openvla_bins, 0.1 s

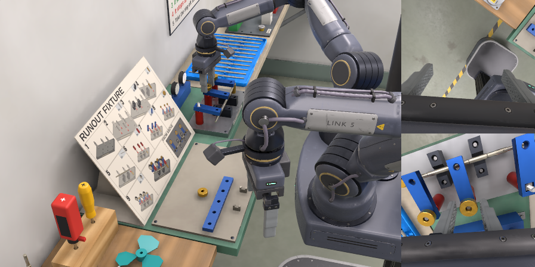R 24 -159 1683, 4 80 59, -49 53 -69, 37. L 110 134 929, 4 80 59, -15 -58 80, 110. Base. Camera 1775, -4 -80 -59

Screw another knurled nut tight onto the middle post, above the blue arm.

128 128 128 128 123 125 0 128 128 128 128 128 128 255 128 128 128
